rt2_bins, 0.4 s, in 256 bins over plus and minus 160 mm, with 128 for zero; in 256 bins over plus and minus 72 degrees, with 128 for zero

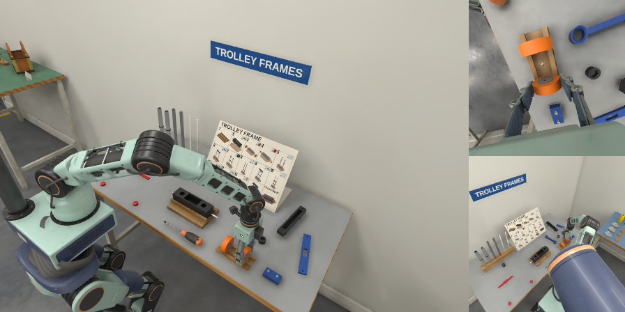R 327 -498 46, 0 0 -100, 100 -1 0, 62. Base. Camera -267 -770 974, 69 41 -60, 54 -84 6

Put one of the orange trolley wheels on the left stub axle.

0 130 130 146 128 128 128 160 128 128 128
